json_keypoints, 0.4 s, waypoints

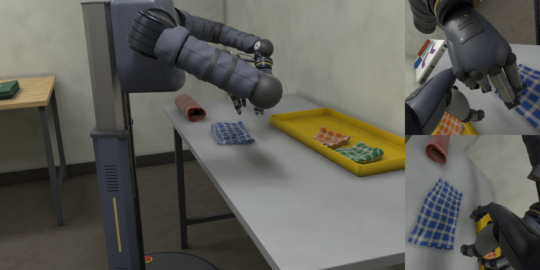R 319 157 129, 28 0 -96, 18 98 5, 65, tips 15 7 124, 23 87 126, 6 87 125, -10 40 66, -22 39 59. L 390 142 129, 7 -2 -100, 20 98 -1, 66, tips 15 -7 124, 24 -87 126, 6 -87 125, -10 -40 66, -21 -39 59. Base. Camera 236 -1345 530, -4 95 -32, 100 3 -4
{"right": {"points": [285.9, 157.0, 244.5, 311.2, 115.1, 127.0, 326.8, 198.3, 131.3], "thumb": [14.9, 7.0, 124.5], "index": [23.3, 86.9, 125.6], "middle": [6.0, 86.6, 125.0], "ring": [-9.8, 40.1, 65.9], "little": [-21.5, 39.5, 59.0]}, "left": {"points": [381.8, 145.2, 248.8, 398.7, 184.4, 128.8, 382.0, 100.5, 129.5], "thumb": [14.8, -6.6, 124.5], "index": [23.6, -87.2, 125.5], "middle": [6.3, -87.1, 125.3], "ring": [-10.0, -40.1, 66.2], "little": [-21.4, -38.9, 59.3]}, "base": [0.0, 0.0, 0.000]}

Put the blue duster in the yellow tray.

{"right": {"points": [278.8, 160.0, 244.6, 302.8, 117.8, 127.0, 319.4, 200.9, 131.1], "thumb": [15.0, 6.5, 124.3], "index": [23.5, 87.3, 125.1], "ring": [-9.8, 40.1, 65.7], "little": [-21.3, 39.4, 58.4]}, "left": {"points": [374.4, 146.6, 249.3, 391.5, 185.6, 129.2, 373.4, 102.0, 129.9], "thumb": [14.7, -6.4, 124.3], "index": [23.6, -87.2, 125.6], "middle": [6.4, -87.4, 125.0], "ring": [-10.1, -40.4, 65.5], "little": [-20.9, -39.1, 59.1]}}
